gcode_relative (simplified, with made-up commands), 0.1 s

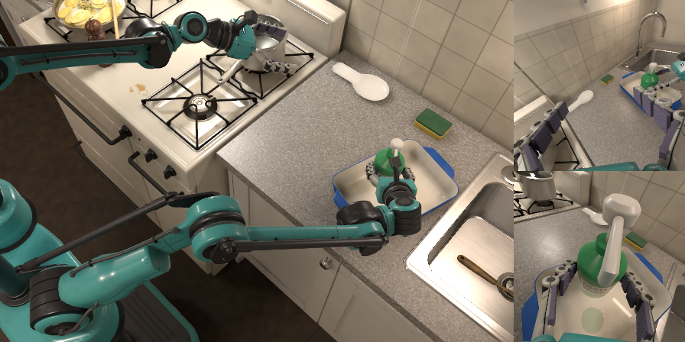R 815 -430 137, 67 50 -54, 60 -80 0, 74. L 779 -104 356, 74 -54 -41, -59 -81 0, 116. Camera 79 -660 1192, 39 37 -84, 69 -72 0

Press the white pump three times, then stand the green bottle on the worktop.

T1 G91 G1 X-2.4 Y10.2 Z-0.2 A0.0 B0.0 C0.0 S67.5
